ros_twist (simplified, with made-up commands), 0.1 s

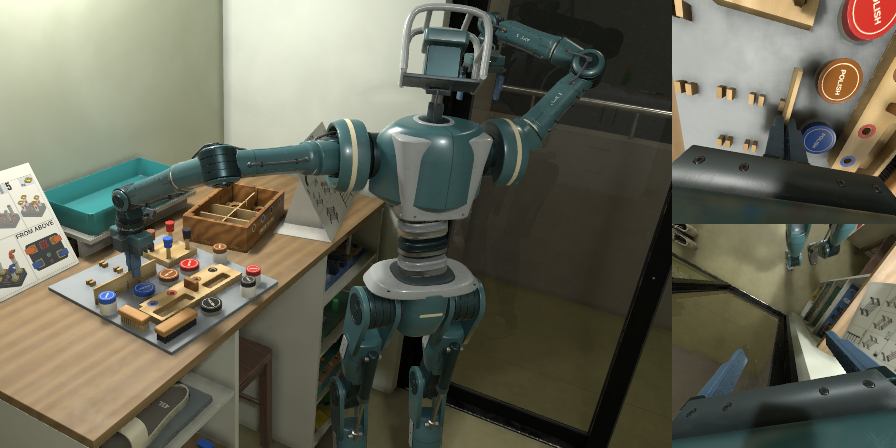R 319 -267 472, 0 0 -100, 0 100 0, 110. L 125 734 52, -1 0 -100, -73 -68 0, 4. Base. Camera -1299 623 869, 87 -26 -43, -25 -97 7

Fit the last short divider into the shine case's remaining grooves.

right_twist: {linear: {x: 0.000, y: 0.000, z: 0.000}, angular: {x: 0.00, y: 0.00, z: 0.00}}
right_gripper: {position: 0.110}
left_twist: {linear: {x: 0.000, y: 0.000, z: 0.075}, angular: {x: 0.00, y: 0.00, z: 0.00}}
left_gripper: {position: 0.000}
cmd_vel: {linear: {x: 0.000, y: 0.000}, angular: {z: 0.00}}
